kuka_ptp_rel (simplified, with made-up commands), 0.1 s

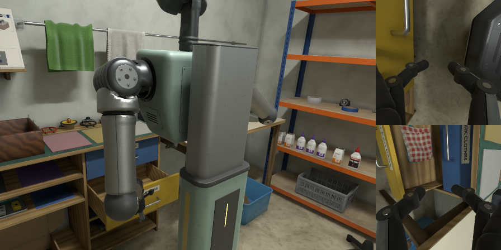R joints -16 59 -21 141 -19 -53 78, 423 -199 806, 67 22 -71, 73 1 69, 41, tips 0 -30 145, 23 102 129, 0 28 147, -23 103 129. L joints -18 9 -34 92 1 -50 32, 324 25 496, 29 -24 -93, -96 -1 -30, 30, tips 0 24 145, 23 -101 131, 0 -23 147, -23 -100 130. Torso joints 675. Base. Camera -590 553 1286, 71 -64 -29, -65 -76 6

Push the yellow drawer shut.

L: PTP_REL {A1 0.71, A2 -0.30, A3 0.42, A4 -0.71, A5 -0.51, A6 0.11, A7 0.01}
L: GRIP(29.2)
L: SET_ring({ring_x 0.0, ring_y -1.3, ring_z -1.1})
